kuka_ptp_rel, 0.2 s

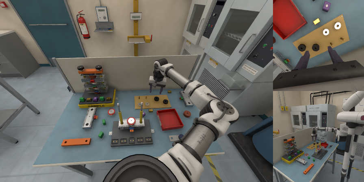R joints 53 90 -87 89 -90 92 -138, 800 -83 128, 2 1 -100, 11 99 1, 62. Torso joints 669. Base. Camera 252 8 645, 72 7 -69, 9 -100 0

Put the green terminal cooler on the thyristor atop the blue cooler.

PTP_REL {A1 -0.82, A2 -0.35, A3 -0.79, A4 -2.48, A5 -0.52, A6 -0.70, A7 -9.92}
